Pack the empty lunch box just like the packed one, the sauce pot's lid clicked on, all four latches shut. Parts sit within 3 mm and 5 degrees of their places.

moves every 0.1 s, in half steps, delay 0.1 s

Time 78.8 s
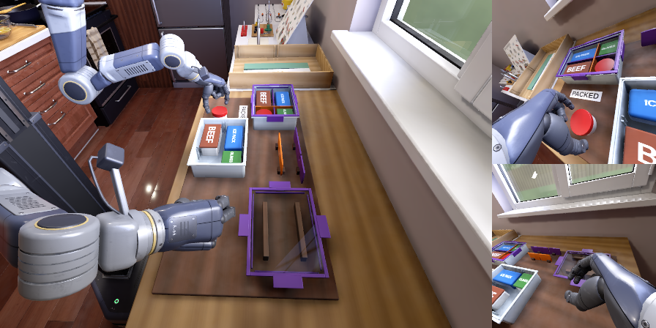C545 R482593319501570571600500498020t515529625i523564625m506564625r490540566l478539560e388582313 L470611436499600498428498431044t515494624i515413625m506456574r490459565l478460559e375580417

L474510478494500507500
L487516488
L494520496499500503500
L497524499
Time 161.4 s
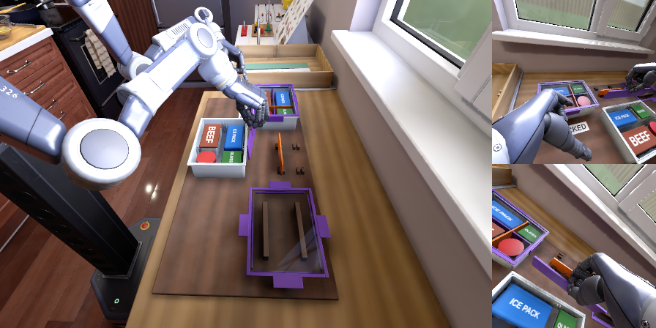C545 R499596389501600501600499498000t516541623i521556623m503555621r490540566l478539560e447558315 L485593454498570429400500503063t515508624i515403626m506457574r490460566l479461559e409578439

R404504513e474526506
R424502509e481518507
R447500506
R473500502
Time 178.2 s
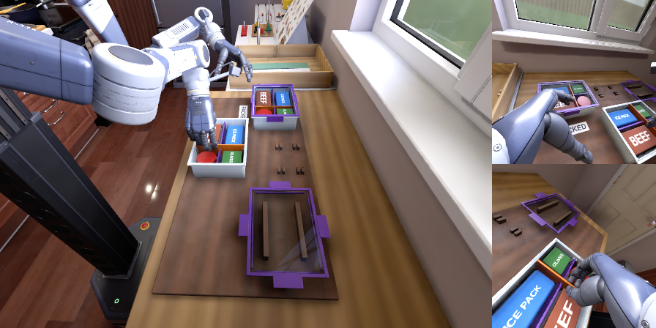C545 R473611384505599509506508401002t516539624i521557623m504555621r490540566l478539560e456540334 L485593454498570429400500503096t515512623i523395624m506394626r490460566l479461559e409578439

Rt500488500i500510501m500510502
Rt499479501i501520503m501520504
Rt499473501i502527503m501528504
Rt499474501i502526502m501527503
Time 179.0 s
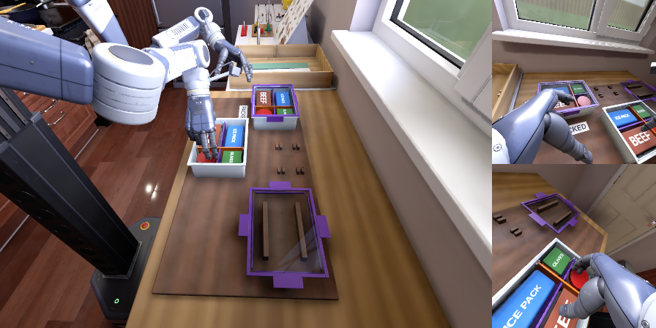C545 R473611384505599509506508401074t515503625i523591626m506591625r490540566l478539560e456540335 L485593454498570429400500503096t515512623i523395624m506394626r490460566l479461559e409578439

R499458496t500499500
R504444483501494497500
R513448462499482492500e521476455
R523464444499474487500e521474435
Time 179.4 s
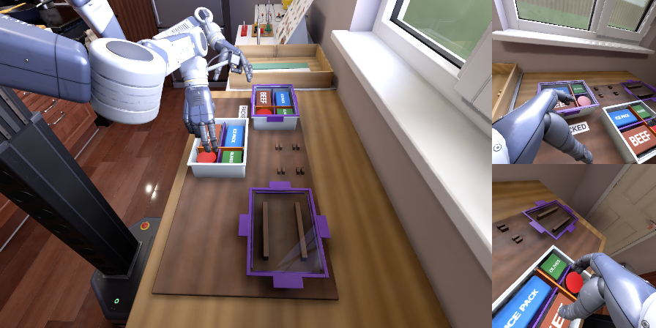C545 R474602382507599509510509401075t515502625i524592625m506592625r490540566l478539560e458538332 L485593454498570429400500503096t515512623i523395624m506394626r490460566l479461559e409578439

R528484431500472485500e516482422
R531496427502470484500e511484414
R531500427502468484500e505484410
R529500428502468484500i500499500e499478406
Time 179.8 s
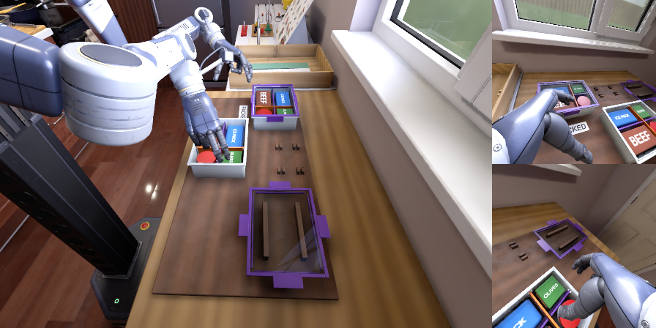C545 R482599367516598513533507406075t515502625i524592625m506592625r490540566l478539560e462533315 L485593454498570429400500503096t515512623i523395624m506394626r490460566l479461559e409578439

R529500428505468485500e491476402
R530500425507468484500e482470397
R530500425507470484500e474468398
R530500425507470486500e464468400
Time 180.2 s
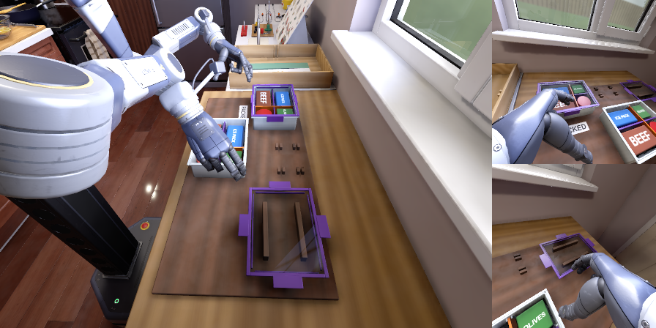C545 R489599352523595522556505418075t515501625i524592625m506592625r490540566l478539560e460528293 L485593454498570429400500503096t515512623i523395624m506394626r490460566l479461559e409578439

R530500425508468488500e447480394
R530500425510468487500e432486394
R533500426510468487500
R533500426510468487500
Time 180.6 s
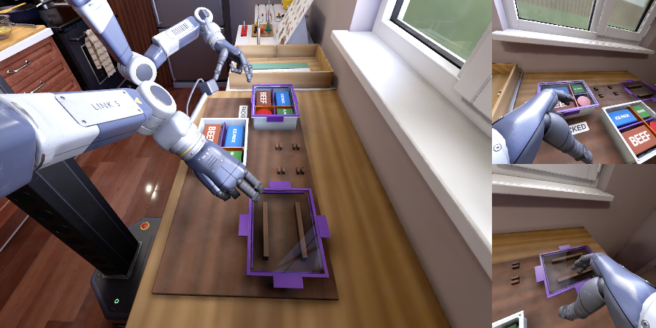C545 R497599336525591534575504434075t515501625i524591625m506592625r490540566l478539560e449523269 L485593454498570429400500503096t515512623i523395624m506394626r490460566l479461559e409578439

R533498426513470488500e429468431
R535500426515470490500e431468441
R535500426515468490500e442476458
R533500426513468490500
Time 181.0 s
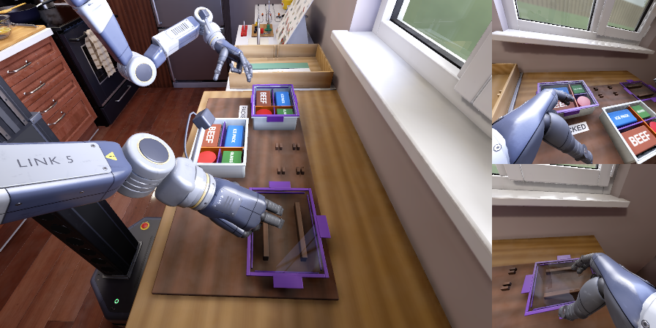C545 R506599318522584550590502457075t515501625i524591625m506592625r490540566l478539560e430515252 L485593454498570429400500503096t515512623i523395624m506394626r490460566l479461559e409578439

R533500426514468492500
R536500428517468493500
R536498428517468495500 L498498501
R533502433516470496500e505526507
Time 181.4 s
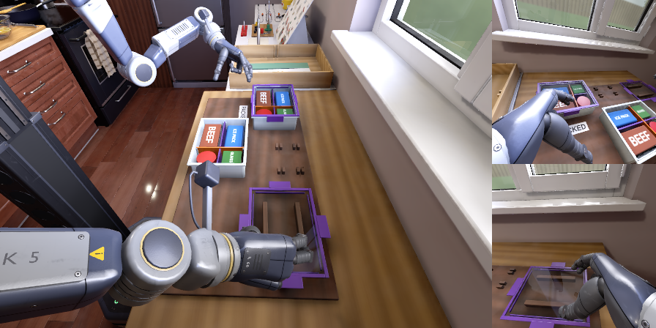C545 R513599304514577562598501478075t515501625i524591625m506592625r490540566l478539560e424514249 L485593454498571429400500503096t515512623i523395624m506394626r490460566l479461559e409578439

R531512438514472497500e522546517
R522522452512478497500
R511528474507488497500
R503526490502496499500
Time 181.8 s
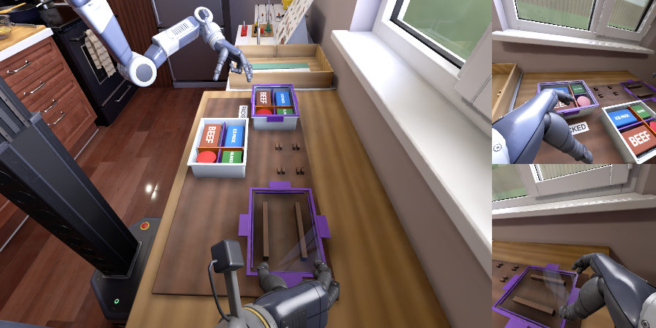C545 R518603292503571571600500497075t515501625i524591625m506592625r490540566l478539560e428522252 L485593454498571429400500503096t515512623i523395624m506394626r490460566l479461559e409578439

R498512501
R496500501500500500500
hold
hold
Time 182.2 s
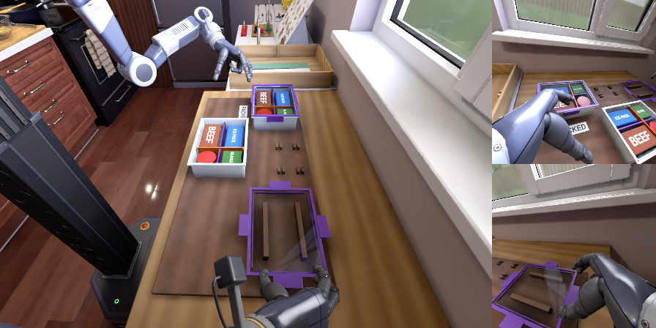C545 R518606291502570571600500498075t515501625i524591625m506592625r490540566l478539560e429526253 L485593454498571429400500503096t515512623i523395624m506394626r490460566l479461559e409578439

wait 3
R499498503
hold
R499498503
hold
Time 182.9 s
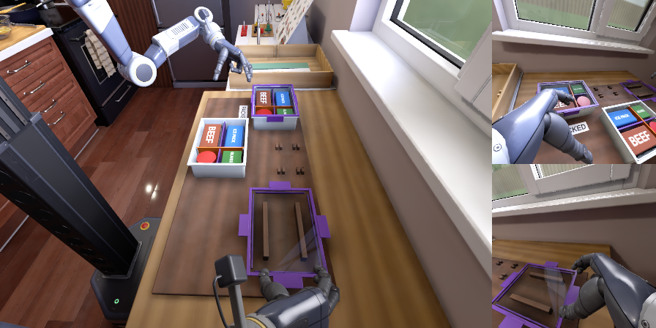C545 R519606292502570571600500498075t515501625i524591625m506592625r490540566l478539560e429526253 L485593454498571429400500503096t515512623i523395624m506394626r490460566l479461559e409578439

hold
L507500474t500492501i500511501m500508500
L517502446t500489501i500514501m500511500
L524504426t500492501i500506501m500511500
L530504413t500494500i500504500m500504500
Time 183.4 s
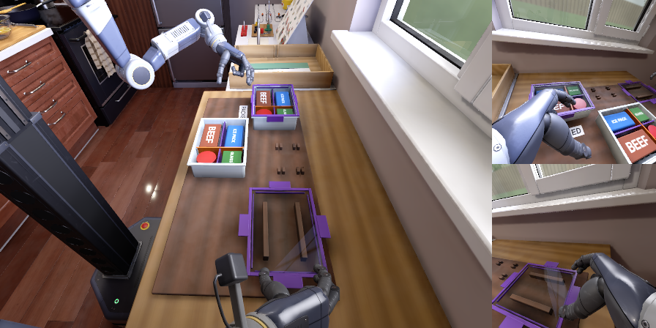C545 R519606292502570571600500498075t515501625i524591625m506592625r490540566l478539560e429525253 L488593446498571429400500503084t515503624i523406626m506403626r490460566l479461559e408579437

L531506406t500498500i500499500m500499500
L529506406t500494501i500503500m500501500r500500499
L530504408t500498500m500503500r499500500
L530504408t500494501m500503500r500500499
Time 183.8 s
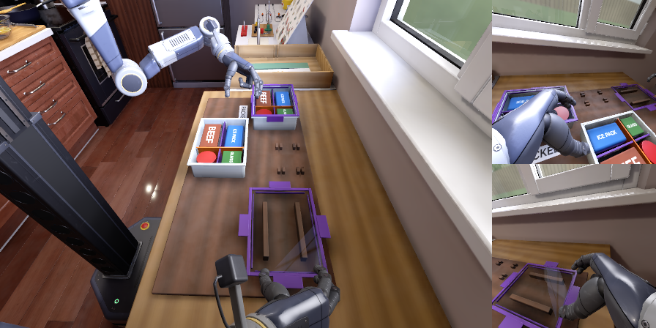C545 R519606291502570571600500498075t515501625i524591625m506592625r490540566l478539560e429525253 L495595425497571429400499503078t515499625i523407626m506405626r490460566l479461559e405581430

L530504408t500489500i500504500m500504499r500500497l500500498
L530506408t500499500i500499500m500501500r501500500l500500501
L530504408t500494500i500503500m500504500r500500499l500500499
L530506408t500507499i500499499m500499500r500500502l500500501
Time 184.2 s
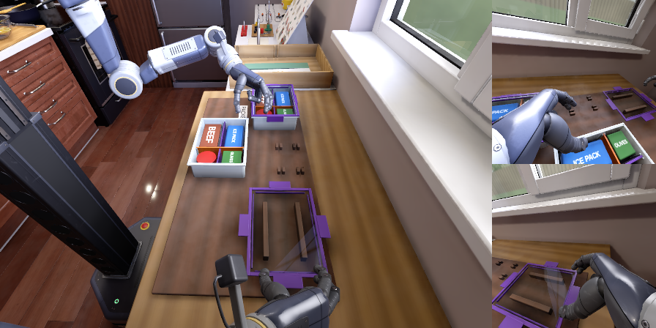C545 R519606291502570571600500498075t515501625i524591625m506592625r490540566l478539560e429525253 L502596404497570429400499503069t515492625i523409626m506409625r490460565l479461559e404581427

L530504408m500499500
L530504408i500498500
L529506411t500503500
L531504410501498497500
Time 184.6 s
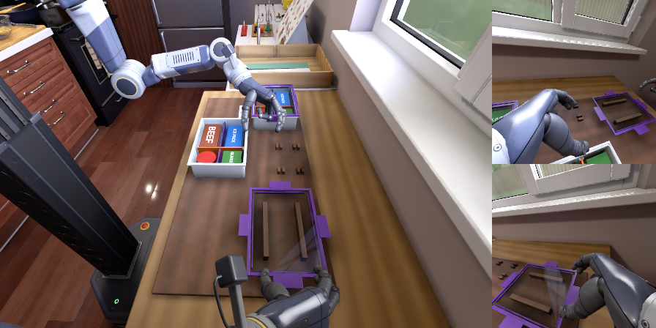C545 R519606291502570571600500498075t515501625i524591625m506592625r490540566l478539560e429525253 L511598381497570429400499503075t515498624i523408625m506408625r490460566l479461559e410580426

L530504408
L529504411
L527512418e546484492
L524520430
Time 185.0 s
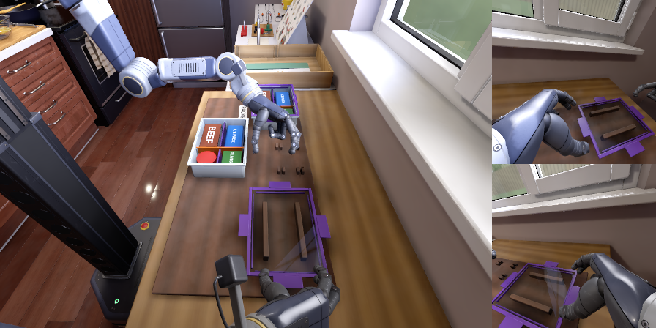C545 R519606291502570571600500498075t515501625i524591625m506592625r490540566l478539560e429525253 L517599363498571429400500503075t515498624i523408626m506408625r490460566l479461559e417578424

L514528460
L505532485
L499520498
hold
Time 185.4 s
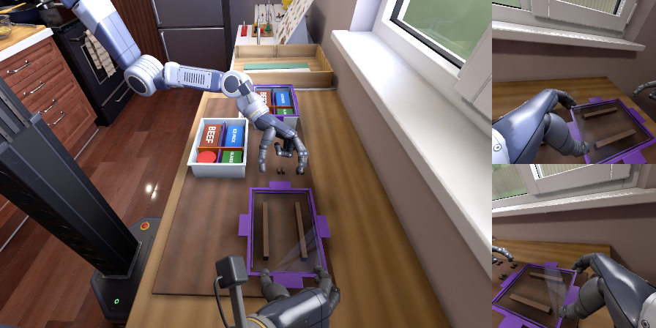C545 R519606291502570571600500498075t515501625i524591625m506592625r490540566l478539560e429525253 L520605354498571429400500502075t515498624i523408626m506408625r490460566l479461559e423576423

hold
hold
hold
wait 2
L498498505
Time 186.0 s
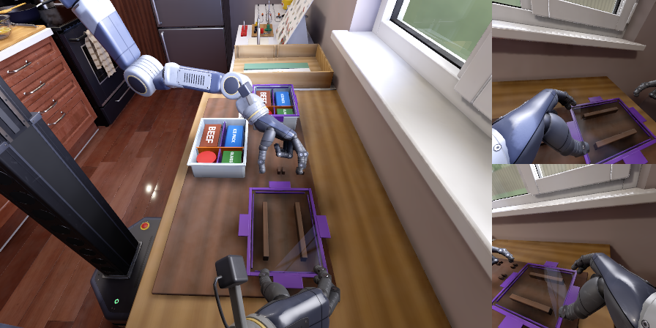C545 R519606291502570571600500498075t515501625i524591625m506592625r490540566l478539560e429525253 L520605354498571429400500502075t515498624i523408626m506408625r490460566l479461559e422576422

L499498507
hold
hold
R499518503 L496520501
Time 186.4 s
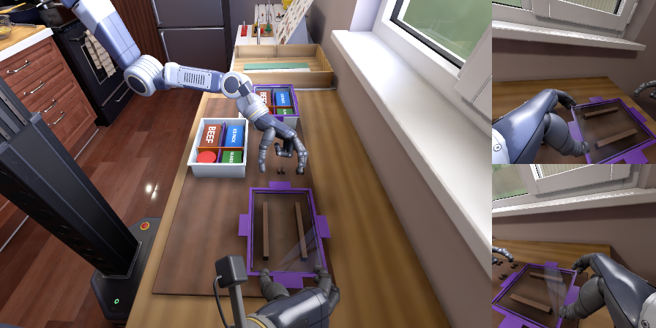C545 R519606291502570571600500498075t515501625i524591625m506592625r490540566l478539560e429525253 L520605355498571429400500502075t515498624i523408626m506408625r490460566l479461559e422576423

R497538503 L496540501
R497544503498500501500 L496546501
R499540503 L499542503
R499536503 L499538503
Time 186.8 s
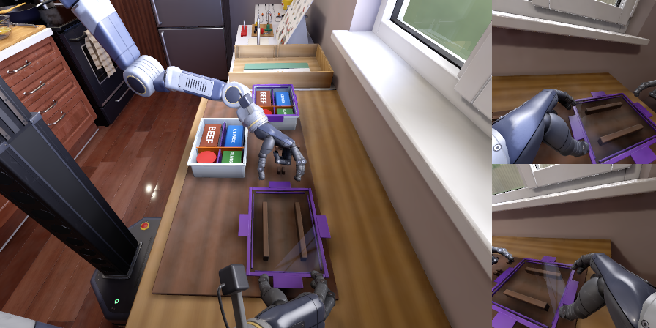C545 R519614292501571571600500498075t515501625i524591625m506592625r490540566l478539560e430531256 L520614355498571429400500502075t515498624i523408626m506408625r490460566l479461559e422576422

R496528501 L497528503
R496514501 L496514501
L496504501
hold
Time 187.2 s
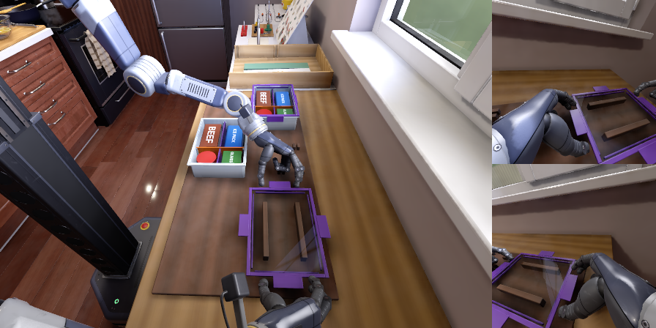C545 R519619292501571571600500498075t515501625i524591625m506592625r490540566l478539560e432536259 L520619355498571429400500502075t515498624i523408626m506408625r490460566l479461559e422576422

hold
Rt500506500i500491500m501492500 Lt500492500i500507500m500508500
Rt500510500i500487500m501488500 Lt500488500i500511500m500512500
Ri500488500m500488500 Lt500488500i500511500m500512500
Rt500509500i500495500m500489500 Lt500489500i500511500m500511500
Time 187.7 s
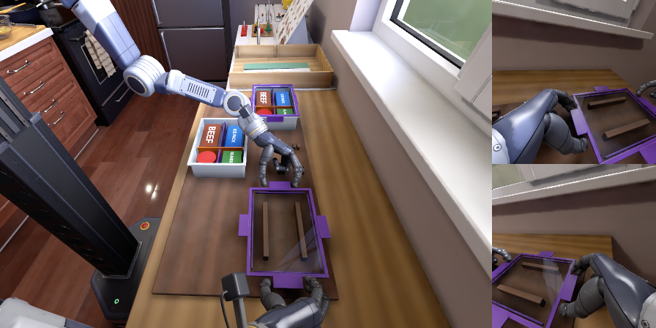C545 R519619292501571571600500498059t515508625i524582625m507583626r490540566l478539560e432536259 L520619355498571429400500502059t515490625i523416626m506417625r490460566l479461559e422576422

Rt500509500i500495500m500495500 Lt500497500i500505500m500505500
Rt500498500i500499500m500499500 Lt500501500i500500499m500500499
Rt501502500i499498500m500498499r500501499l501500499 Lt500496499i500501499m500500499r500500499
Rt501506499i499497499m500495498r500500497l501500497 Lt500491499i500504500m500502499r500500497l500500497
